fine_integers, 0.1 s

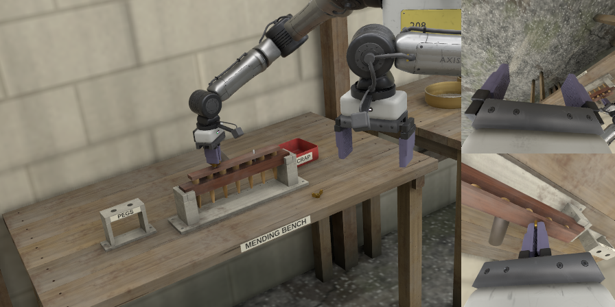R 143 -653 177, 0 0 -100, 98 19 0, 3. L 528 -1 452, 0 0 -100, 0 -100 0, 94. Base. Camera 1373 335 862, -74 -55 -39, -55 82 -13
14303,-65310,17733,-20020,-24182,1,317,52773,-54,45224,31407,-3,-6,9400,0,0,0

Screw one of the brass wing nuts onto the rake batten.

14342,-65299,17638,-25769,-17938,-17,16,52765,-43,45222,31407,-6,-8,9400,-4,-6,0
